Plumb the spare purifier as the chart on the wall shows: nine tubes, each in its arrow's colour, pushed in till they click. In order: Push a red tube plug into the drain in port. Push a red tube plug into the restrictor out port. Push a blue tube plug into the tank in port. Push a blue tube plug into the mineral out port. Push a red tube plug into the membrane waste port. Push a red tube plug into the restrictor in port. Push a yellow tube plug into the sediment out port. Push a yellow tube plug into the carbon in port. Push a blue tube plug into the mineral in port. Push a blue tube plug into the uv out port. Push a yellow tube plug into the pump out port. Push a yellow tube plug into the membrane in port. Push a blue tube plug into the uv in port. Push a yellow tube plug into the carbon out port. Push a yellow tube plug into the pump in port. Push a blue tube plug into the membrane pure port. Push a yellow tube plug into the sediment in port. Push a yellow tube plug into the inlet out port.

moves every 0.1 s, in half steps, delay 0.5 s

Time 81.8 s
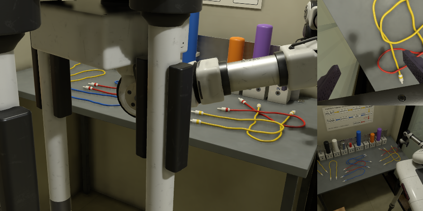C522 R608590507500600501426499567110e582544421

hold
B500501501
B501505502
B502511504
B503517506
B503522508
B504527510
B505531512
B506535513
B506539514
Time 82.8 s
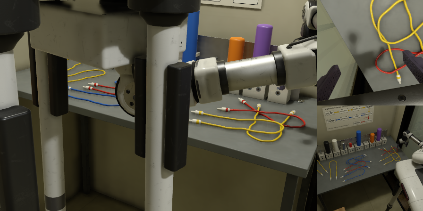C522 R606590510500600501425499566110e579544425

B506541515
B506543516
B507544517
B507544517
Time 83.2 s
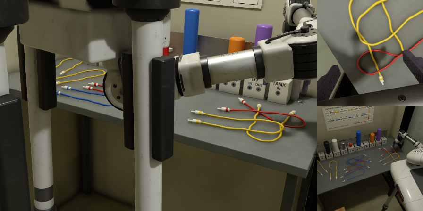C522 R594590524500600501423499564110e569544439

B507544516
B506543516
B506541516
B506539515
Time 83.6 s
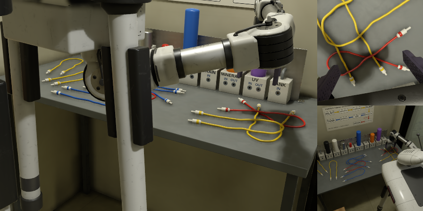C522 R577590543500600501420499560110e555544458

B506536513
B505532512
B504528510
B503523509
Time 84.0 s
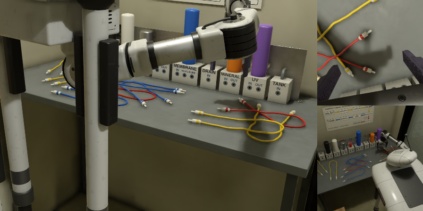C522 R557590563500600500417500556110e540544477

B503518507
B502513505
B501507502
hold
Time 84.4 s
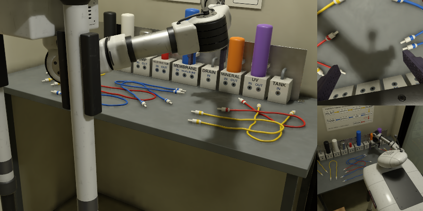C522 R541590578500600500415500553110e528544490

hold
hold
hold
hold
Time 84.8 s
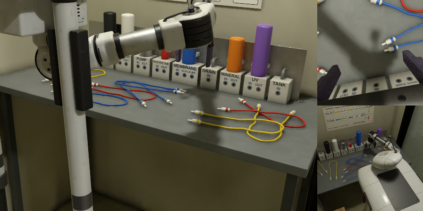C522 R533590585500600500414500552110e523544496

hold
E499499
E483492
E456478
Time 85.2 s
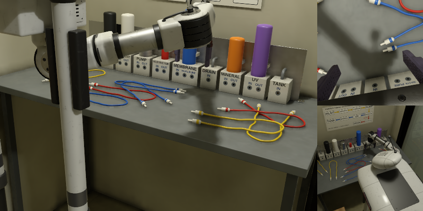C522 R533590585500600500414499552110e523544496

E426464
E409455
E414458
E440470
hold
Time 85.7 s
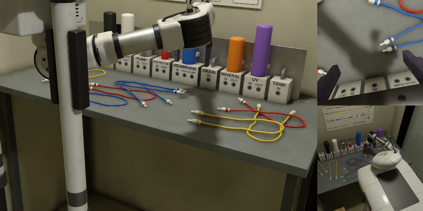C522 R533590585500600501414499552110e523544496

hold
hold
hold
hold
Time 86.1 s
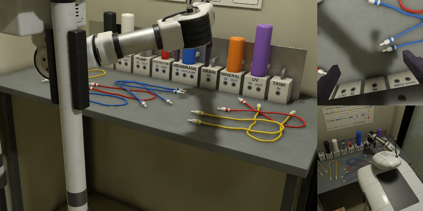C522 R533590585500600500414499552110e523544496

hold
E500502
E500517
E500545
E500575
E500594
E500592
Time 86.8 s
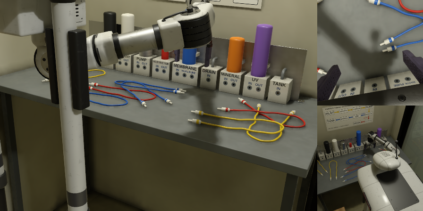C522 R533590585500600500414499552110e523544496

E500568
hold
hold
hold
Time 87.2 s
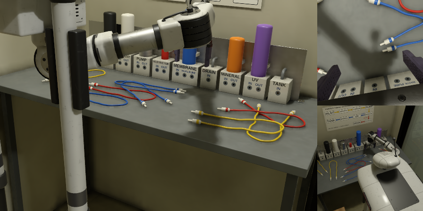C522 R533590585500600500414499552110e523544496

hold
hold
hold
R516500492503492498500
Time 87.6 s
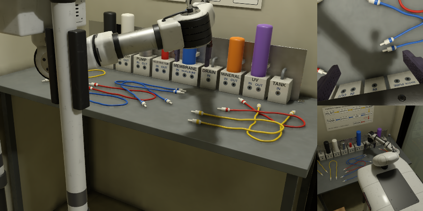C522 R533590585500600500414499552110e523544496

R538500482510484494500
R573500466520470490500
R601504454526456489460e503536419
R618516448533448489460e500554411
R623532452537446492460e499572424
R625552456537446496460e498588450
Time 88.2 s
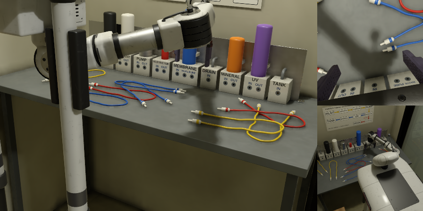C522 R535590584501600502413500549110e523545493

R619564461537446499460e501590478
R599568471531454500460
R571566483523466500460
R537554496514480501500
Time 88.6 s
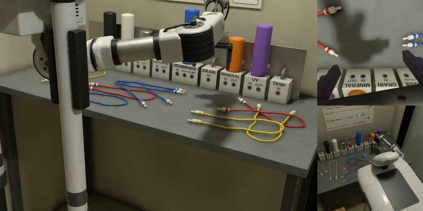C522 R556592575504597524402499519096e524556476

R515538505
R503516505
hold
hold
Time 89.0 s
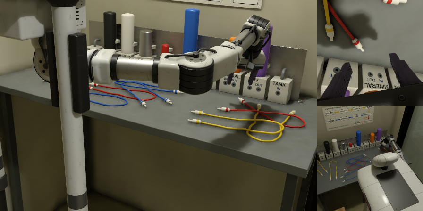C522 R579604567492589546401499484053e524572476

R500512512507484503496
R501522521515472505500e503516540
R498536527515476505500e501518537
R494540522508488502500
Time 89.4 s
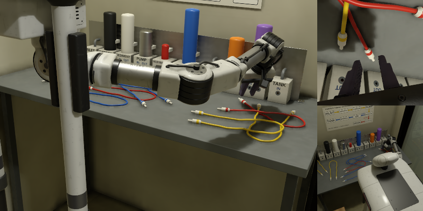C522 R583611567489586549402500478030e524576478

R494538513505496501500
R497526507
R499514503
hold
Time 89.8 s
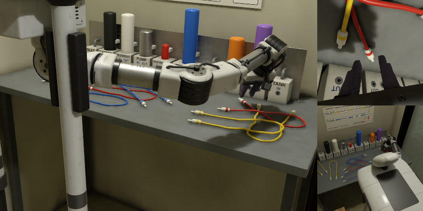C522 R583614570481583553406500466030e524578483

R501504502498500501474
hold
hold
hold
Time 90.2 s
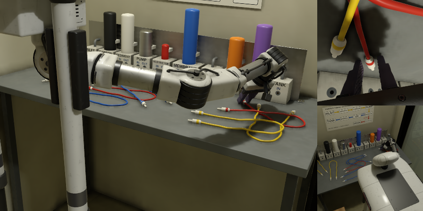C522 R582621573479581555407500463026e524582485

R498504501500500500500
hold
hold
R498490501
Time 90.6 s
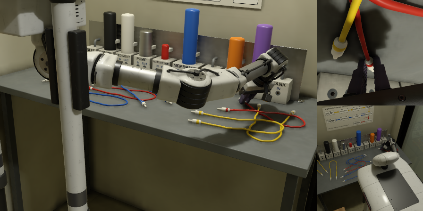C522 R582621573478581555407500463012e524581485

R497472502500502500500
R489444509499508498500
R478428518497518499500
R454432537495534499500e498474462
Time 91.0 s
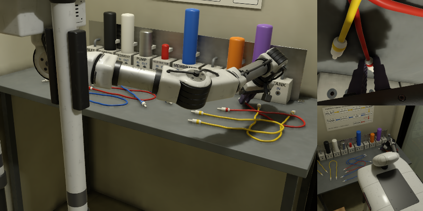C522 R582621573479581555407500464012e524582485

R432450554495550499500e497474455
R415472567495562499500e496474463
R406490573496568500500e502462487
R405502575494568501500
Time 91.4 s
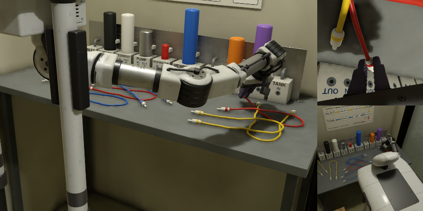C522 R580611575482582555405500469012e524578482

R410508575495566503500
R430524565495554503500
R452540552498540504500e506490557
R477540532499522503500
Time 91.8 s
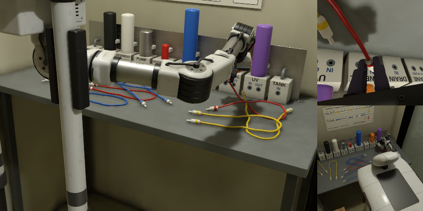C522 R563604588506584553401501511012e524572475

R493528516500510500500
R500514504
hold
hold
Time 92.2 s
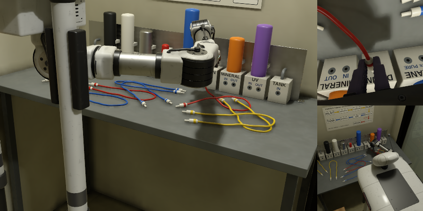C522 R548609601524586544412500547012e525566486

hold
hold
R509500504497500502500
R516500507493500504500
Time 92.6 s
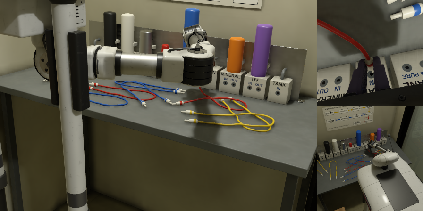C522 R548613603526586543414500551012e525568488

R514498508
R506498506
R502500503
R503500505
R505500509
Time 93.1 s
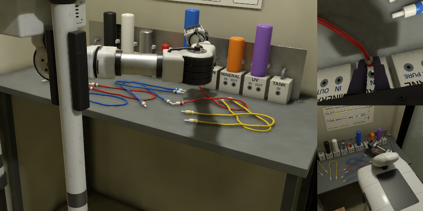C522 R549613604525588541414500551012e526567490

R504500511
R504500511
R508500514
R513500522
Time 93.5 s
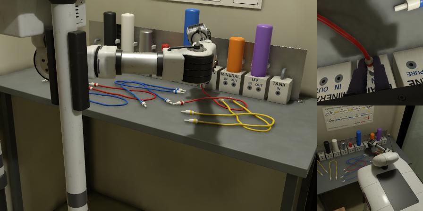C522 R550613605524588541414500551012e526567491

R518502531
R518502531502502499500
R521502534
R521502532
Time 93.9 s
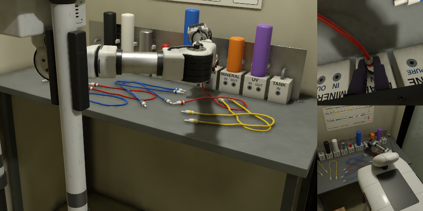C522 R551613607524589540414500551012e526567494

R515500521
R508500509e504498491
R501500497e504498476
R498500497
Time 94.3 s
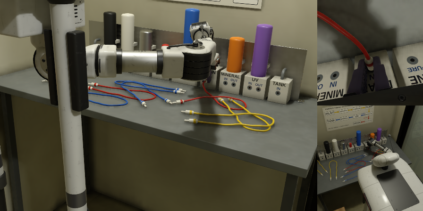C522 R553613609522590537414500551013e525567499

R498500497
hold
hold
hold
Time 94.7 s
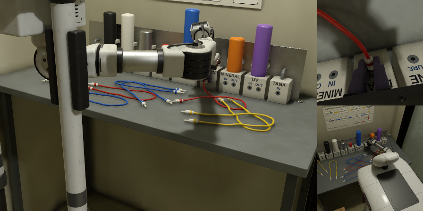C522 R553613609523589538414500551012e526566497

R498500497500500500513
hold
hold
hold
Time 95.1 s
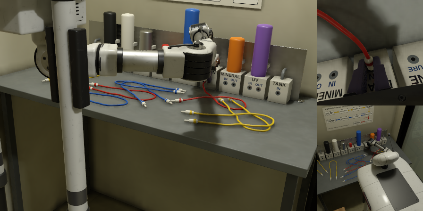C522 R553613609524588540414500551012e526567496

hold
hold
R498492497500496500500
R494478490500492500500
R489470481501478502500
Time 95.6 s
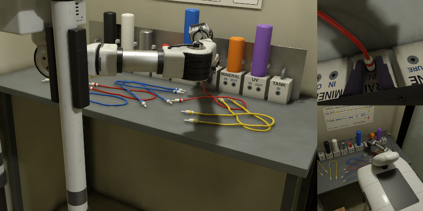C522 R552613609524588540414500551025e526567496

R482472474501460502500
R479482466500446500505e498510454
R476492463502436499500e498516457
R476498463503430501500e496526463
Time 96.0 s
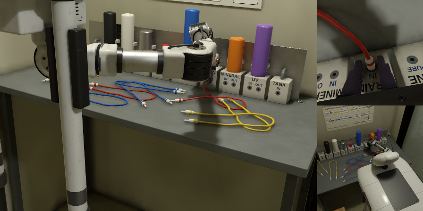C522 R552611608523588541413500549025e526566495

R476500463501428502500e498526480
R476500463500428500500e498526492
R476500463500426500500e498518497
R476502463501426502500
